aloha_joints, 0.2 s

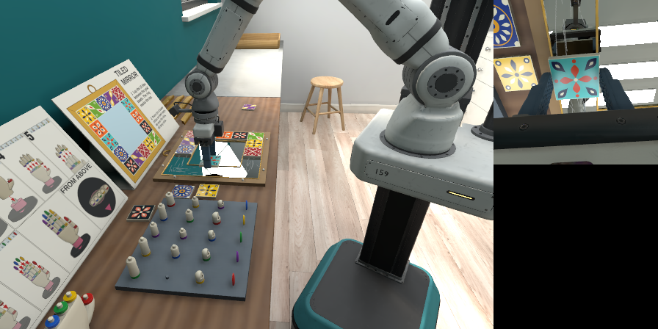R joints 66 44 104 0 32 -5, 274 -487 58, 0 0 -100, -88 -48 0, 55. Torso joints 505. Base. Camera 822 42 502, -69 -50 -53, -57 82 -3
[1.157, 0.770, 1.817, 0.001, 0.554, -0.091, 0.50, 0.505, 0.000, 0.000, 0.000]

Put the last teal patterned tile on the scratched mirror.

[1.157, 0.797, 1.813, 0.001, 0.532, -0.091, 0.43, 0.505, 0.000, 0.000, -0.001]
